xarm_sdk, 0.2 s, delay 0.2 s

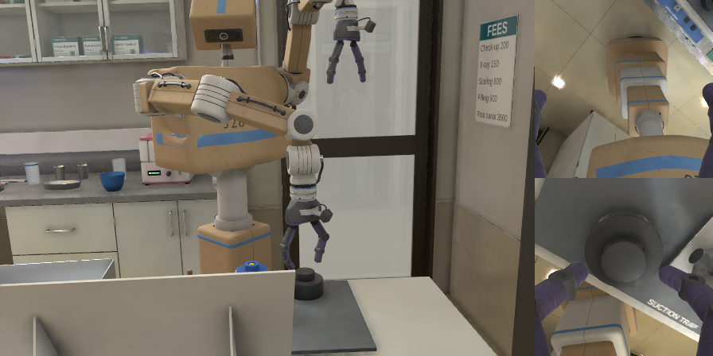R 485 -202 87, 0 0 -100, -21 -98 0, 59, tips 0 -38 146, 0 38 147. L 392 96 494, 2 0 -100, 0 -100 0, 126, tips 0 75 146, 0 -74 147. Base. Camera 1151 -974 496, -70 69 -20, 71 70 -3
right.set_servo_cartesian([485.4, -202.1, 87.2, -179.9, 0.2, -12.3])
right.set_gripper_position(398)
right.move_thumb(0.0, -38.1, 146.2)
right.move_index(0.0, 37.6, 146.5)
left.set_servo_cartesian([391.7, 95.8, 493.7, 179.8, -1.1, 0.0])
left.set_gripper_position(850)
left.move_thumb(0.0, 74.5, 146.0)
left.move_index(0.0, -74.1, 146.5)
base.move(0.0, 0.0, 0.0)

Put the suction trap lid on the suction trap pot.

right.set_servo_cartesian([485.8, -202.0, 62.5, -179.9, 0.2, -12.3])
right.set_gripper_position(304)
right.move_thumb(0.0, -30.6, 146.2)
right.move_index(0.0, 30.3, 146.5)
left.set_servo_cartesian([391.9, 95.9, 493.7, 179.8, -1.1, 0.0])
base.move(0.1, 0.0, 0.0)
